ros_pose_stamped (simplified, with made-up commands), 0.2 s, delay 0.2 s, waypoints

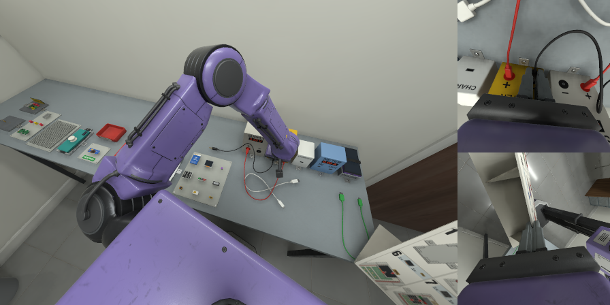R 371 -596 284, -46 17 -87, -82 30 49, 2. L 537 60 52, 36 10 -93, -25 97 0, 11. Base. Head 32 56. Camera 103 36 653, 48 30 -83, 53 -85 0
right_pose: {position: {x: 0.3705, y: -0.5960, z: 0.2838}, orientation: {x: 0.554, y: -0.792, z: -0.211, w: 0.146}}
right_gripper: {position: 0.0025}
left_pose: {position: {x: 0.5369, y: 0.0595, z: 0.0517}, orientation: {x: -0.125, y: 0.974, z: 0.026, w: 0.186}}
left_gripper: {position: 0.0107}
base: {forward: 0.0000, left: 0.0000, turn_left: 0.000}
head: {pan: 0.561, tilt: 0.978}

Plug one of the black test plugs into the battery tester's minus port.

right_pose: {position: {x: 0.3754, y: -0.5943, z: 0.2837}, orientation: {x: 0.555, y: -0.791, z: -0.211, w: 0.147}}
right_gripper: {position: 0.0000}
left_pose: {position: {x: 0.5343, y: 0.0595, z: 0.0514}, orientation: {x: -0.124, y: 0.972, z: 0.027, w: 0.199}}
left_gripper: {position: 0.0000}
base: {forward: 0.0005, left: 0.0000, turn_left: 0.000}
head: {pan: 0.548, tilt: 0.973}
